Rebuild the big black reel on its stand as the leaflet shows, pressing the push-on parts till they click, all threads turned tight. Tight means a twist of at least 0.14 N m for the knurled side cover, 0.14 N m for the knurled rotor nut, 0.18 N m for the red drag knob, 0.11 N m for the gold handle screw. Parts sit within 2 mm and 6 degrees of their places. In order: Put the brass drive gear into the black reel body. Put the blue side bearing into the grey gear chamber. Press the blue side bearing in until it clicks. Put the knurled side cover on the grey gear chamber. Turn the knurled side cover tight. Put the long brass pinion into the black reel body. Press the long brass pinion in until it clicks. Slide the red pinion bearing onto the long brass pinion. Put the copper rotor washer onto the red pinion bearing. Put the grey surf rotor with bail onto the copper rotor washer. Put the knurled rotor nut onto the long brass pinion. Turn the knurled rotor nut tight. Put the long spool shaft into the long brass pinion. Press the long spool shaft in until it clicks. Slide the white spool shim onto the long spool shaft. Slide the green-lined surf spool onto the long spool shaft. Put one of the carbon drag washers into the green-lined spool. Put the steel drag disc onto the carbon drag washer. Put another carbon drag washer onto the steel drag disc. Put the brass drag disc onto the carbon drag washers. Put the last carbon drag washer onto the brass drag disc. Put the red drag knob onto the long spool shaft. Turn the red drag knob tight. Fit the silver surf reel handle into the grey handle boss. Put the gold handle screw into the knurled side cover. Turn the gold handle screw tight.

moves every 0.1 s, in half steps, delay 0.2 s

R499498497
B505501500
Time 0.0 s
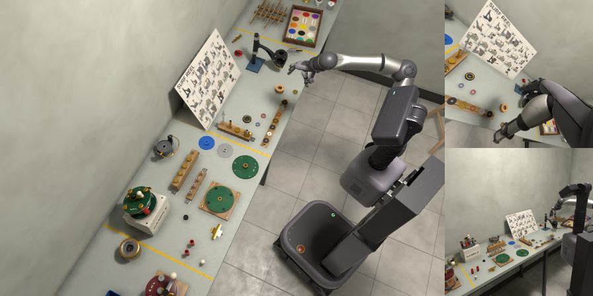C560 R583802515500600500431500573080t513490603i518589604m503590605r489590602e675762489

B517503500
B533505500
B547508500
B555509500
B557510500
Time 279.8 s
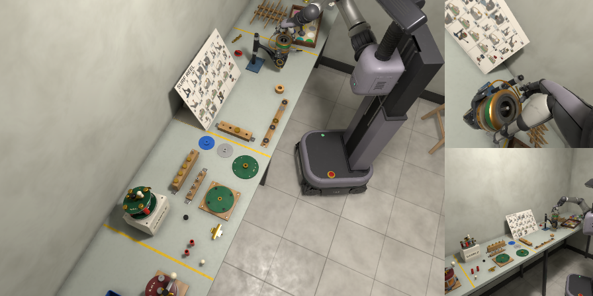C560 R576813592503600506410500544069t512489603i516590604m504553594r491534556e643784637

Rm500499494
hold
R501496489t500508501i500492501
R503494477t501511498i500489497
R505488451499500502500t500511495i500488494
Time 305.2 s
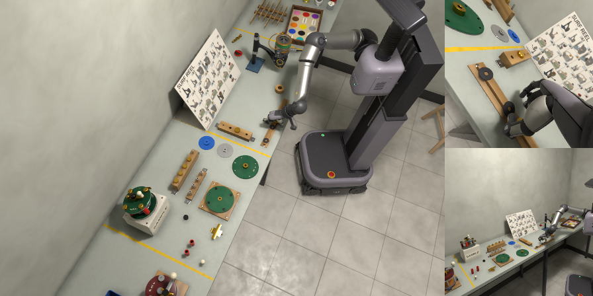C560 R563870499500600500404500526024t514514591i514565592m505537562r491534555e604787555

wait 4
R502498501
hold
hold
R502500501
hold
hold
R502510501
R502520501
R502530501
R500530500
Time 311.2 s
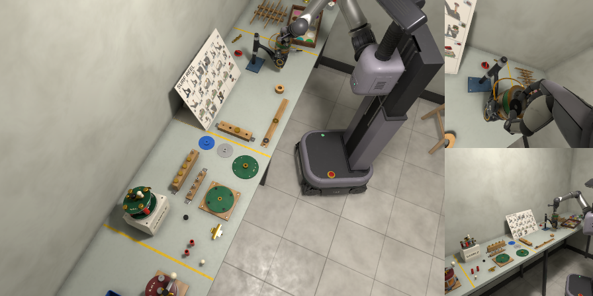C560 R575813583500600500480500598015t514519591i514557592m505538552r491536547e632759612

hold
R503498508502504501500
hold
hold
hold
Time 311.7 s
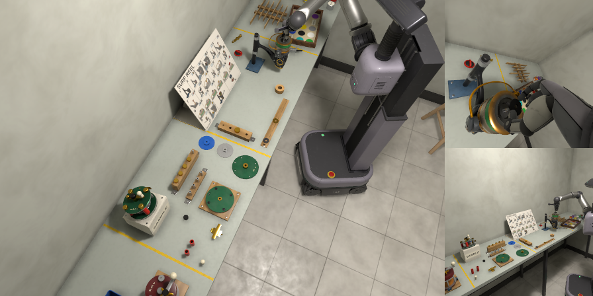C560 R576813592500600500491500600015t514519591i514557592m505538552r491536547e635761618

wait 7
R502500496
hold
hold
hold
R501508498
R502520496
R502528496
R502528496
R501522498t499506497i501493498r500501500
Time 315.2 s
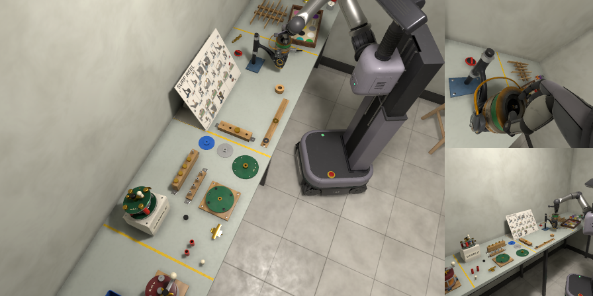C560 R576819592500600500491500600018t514518591i514558591m505538552r491537547e634762618

R496466464500488500500i498515501m500500505r500498506e494488481
R493460429500476500500t499491499m500500505r500499505e486480466
R490470396500464500500t501503499i500498500m500500504r500499504e474478449
R487492375500458500500t501507499i501493499m500499504e466480435
R485518367500454500500r500500501e457486431
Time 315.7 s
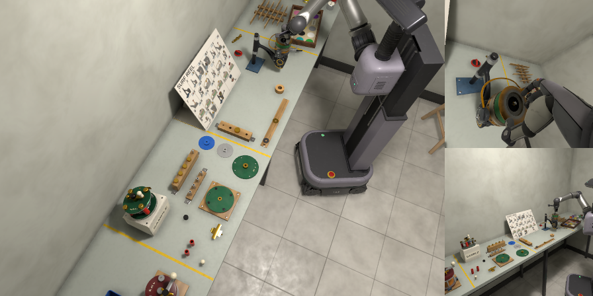C560 R575814586500600500484500599035t513507591i512573592m505537559r492534554e633760615

R486546369500456500500e450496430
R486566376500458500500e446506430
R490582383500460500500e444516429
R489590389500462500500t499500500e444522429
R490594392497462501500e445528427
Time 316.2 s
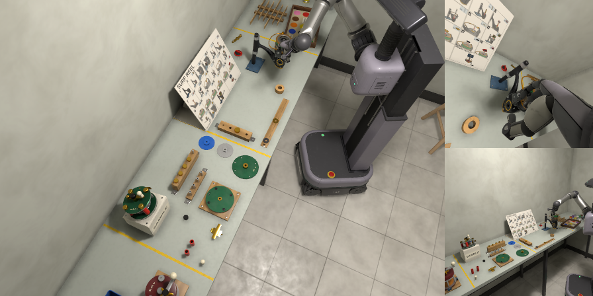C560 R573821561500600501456499590024t514514590i513565591m505536562r492534555e625758602

R489596393497462501500e447534424
R491596394497462501500e450540421
R491596394500464500500e452546417
R491596394500464500500e456552415
R491596394500464500500e460558415
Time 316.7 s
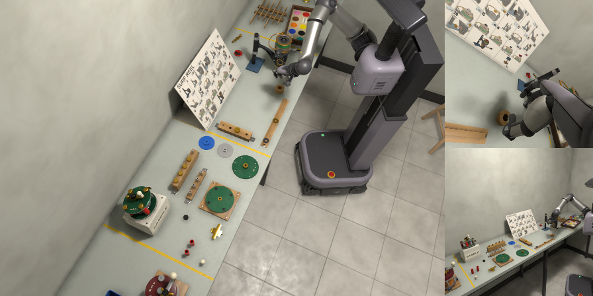C560 R570840539500600500434500575024t513514590i513565591m505536562r492534555e614763586

R491598394499462502500e467562416
R492594397497464501500e473566417
R492592402497466501500e479566422
R492580419498472499500e484560434
R495566444500480500500e489550452
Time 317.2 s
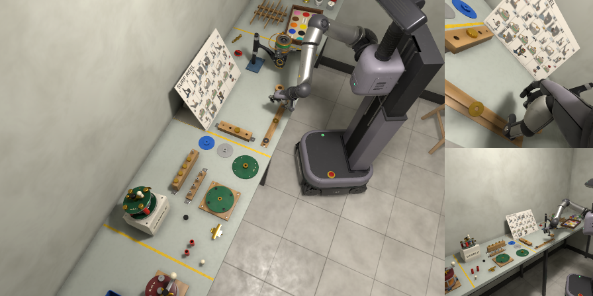C560 R568859518500600500417500556024t513514590i513565591m505536562r492534555e606775569

R496544469499488502500
R500524487
hold
hold
hold
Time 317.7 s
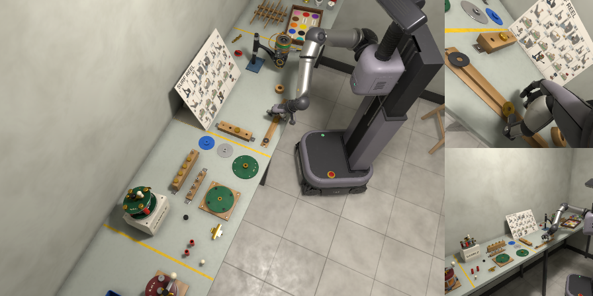C560 R567870509500600500411500546024t513514590i513565591m505536562r492534555e604784559

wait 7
R502510501
R502522501
R502530501
R500530500
R500520500
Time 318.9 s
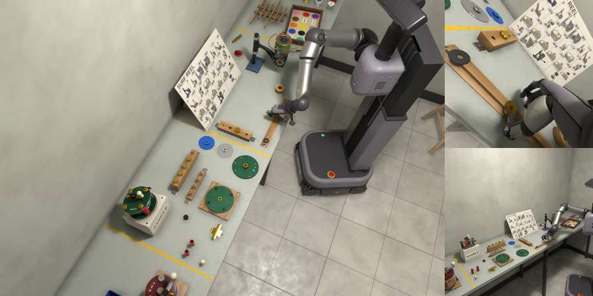C560 R567873509500600500411500546024t513514590i513565591m505536562r492534555e604785559

R502512501
hold
hold
hold
Rt501504500i501495500
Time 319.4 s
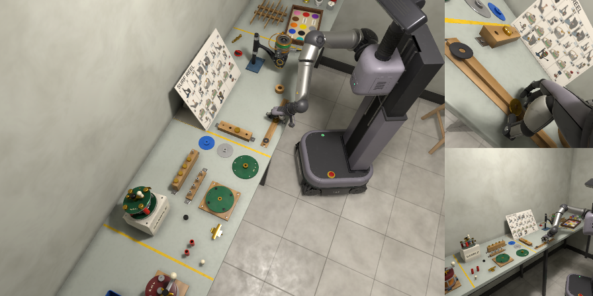C560 R567876509500600500411500546024t513514590i513565591m505536562r492534555e603787558

hold
hold
Rt500502500i500496500
Ri500496500
Rt500501500i500496500
Rt500503500i500496500
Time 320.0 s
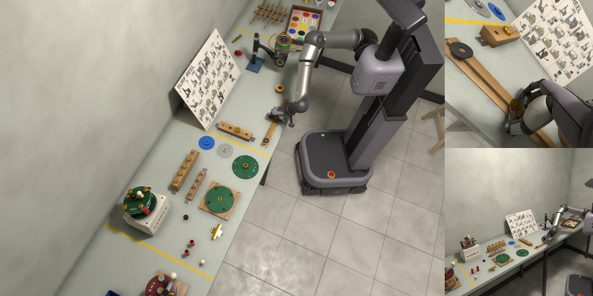C560 R567876509500600500411500546017t514518590i514559591m505536562r492534555e603787558

Rt501504500i501496500
Rt500501500i500500501
Rt500503499i500498499m500500499
R501500498t500505498i500495498m500500497r500500497
Ri501494497
Rt500506498i501493497m500500497
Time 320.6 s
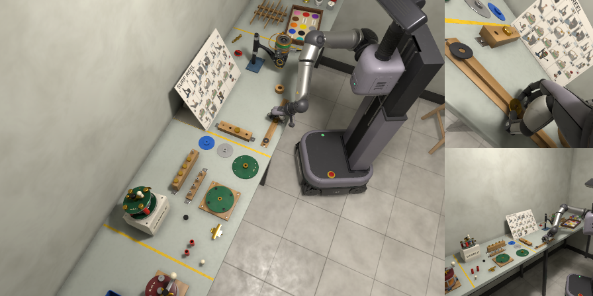C560 R567876509500600500411500546014t514519591i514557592m505536562r492534555e603787558

Rm500500497r500500498
Ri501493498r500500498
Rm500500497r500500498
hold
Rm500500497r500501498
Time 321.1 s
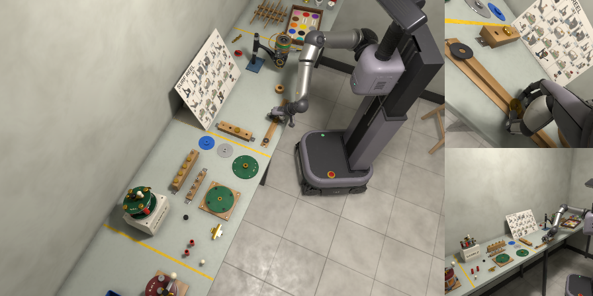C560 R567876509500600500411500546014t514520591i514557592m505536557r492534551e603787558

R500498500
R500484500
R502466505500502500500m500501499r500501498
R504440527500510500500e506460532
R507422553500518500500e510446552
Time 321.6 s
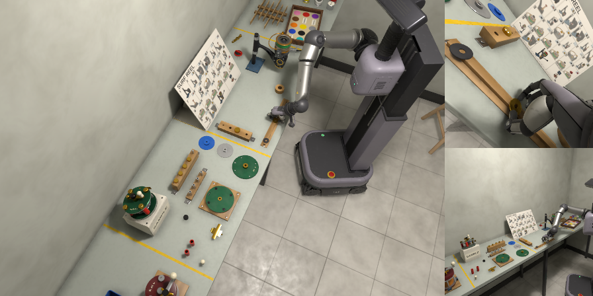C560 R567875509500600500411500546014t514520591i514557592m505536554r491535549e603787558

R510408577500526500500e514436570
R513404594500532500500e520432580
R514402601501536498500e526432585
R515400604501538498500e532436588
R514400606501538498500e537442586
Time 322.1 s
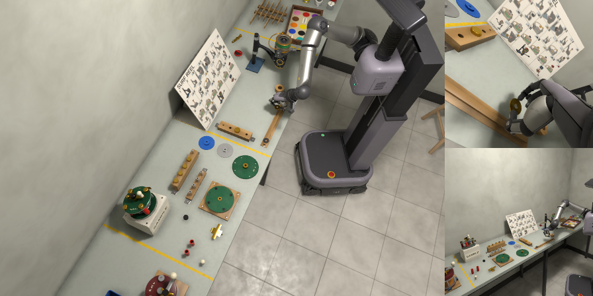C560 R569859521500600500419500558015t514520591i514557592m505537553r491536547e605776568

R514402606500538500500e543446587
R514402606502536501500e547452584
R514402606502536501500e552458583
R515402604503536499500e554464579
R514402606501538498500e558470576
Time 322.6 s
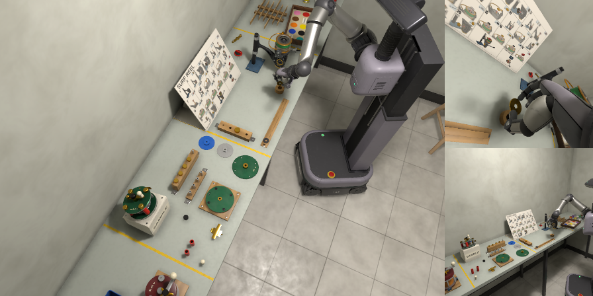C560 R571839543500600499437500577014t514520591i514557592m505537553r491536547e613764586

R514404606501538498500e557476574
R514410610500540500500e558482572
R515420615500542500500e557488569
R514432622500544500500e553496567
R515452624501544498500e548506565
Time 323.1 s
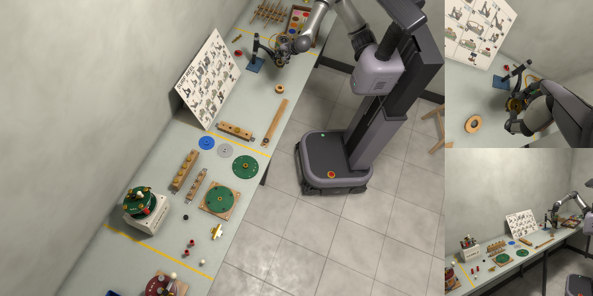C560 R573820565500600499459500591014t514520591i514557592m505537553r491536547e624758602

R515472620503542499500e541514561
R512488600503536499500
R509496574502528501500
R506500541
hold
